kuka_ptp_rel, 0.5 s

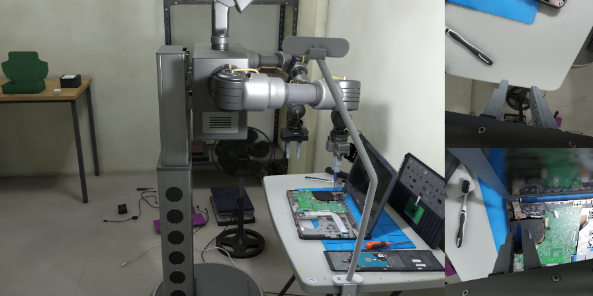R joints 86 -9 -106 71 -74 0 164, 510 43 128, 1 0 -100, 12 -99 0, 11. L joints 86 31 -113 128 -72 -18 97, 372 216 115, 0 0 -100, -100 -4 0, 33. Torso joints 726. Base. Camera 0 -1473 803, 4 93 -36, 100 -4 1

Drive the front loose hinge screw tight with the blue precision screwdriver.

R: PTP_REL {A1 4.30, A2 -0.43, A3 -5.44, A4 2.93, A5 5.07, A6 4.99, A7 -30.83}
R: GRIP(0.3)
L: PTP_REL {A1 0.22, A2 0.01, A3 0.05, A4 0.27, A5 -0.11, A6 0.14, A7 0.26}
SET_torso({t1 -1.5})
